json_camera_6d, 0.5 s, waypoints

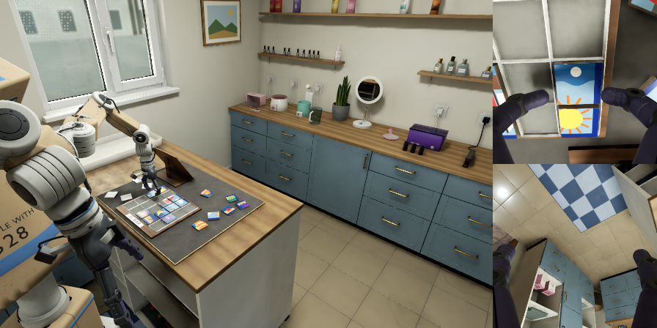R -196 210 512, 29 82 50, -20 -46 86, 126, tips 0 -74 146, 0 74 147. L -453 139 1433, 1 88 48, -75 -31 59, 52, tips 0 34 132, 0 -34 133. Base. Camera 1675, 0 -88 -47
{"right": {"position": [-0.196, 0.210, 0.512], "rotation": [-0.936, 0.350, -0.030, -0.200, -0.461, 0.864], "gripper": 0.126, "thumb": [0.000, -0.074, 0.146], "index": [0.000, 0.074, 0.147]}, "left": {"position": [-0.453, 0.139, 1.433], "rotation": [-0.662, 0.361, -0.656, -0.749, -0.309, 0.586], "gripper": 0.052, "thumb": [0.000, 0.034, 0.132], "index": [0.000, -0.034, 0.133]}, "base": [0.000, 0.000, 0.000]}

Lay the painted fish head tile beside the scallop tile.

{"right": {"position": [-0.195, 0.210, 0.512], "rotation": [-0.937, 0.348, -0.031, -0.200, -0.462, 0.864], "gripper": 0.126, "thumb": [0.000, -0.074, 0.146], "index": [0.000, 0.074, 0.147]}, "left": {"position": [-0.271, 0.114, 1.436], "rotation": [-0.524, 0.525, -0.671, -0.848, -0.251, 0.466], "gripper": 0.053, "thumb": [0.000, 0.035, 0.134], "index": [0.000, -0.034, 0.134]}, "base": [0.000, 0.000, 0.000]}
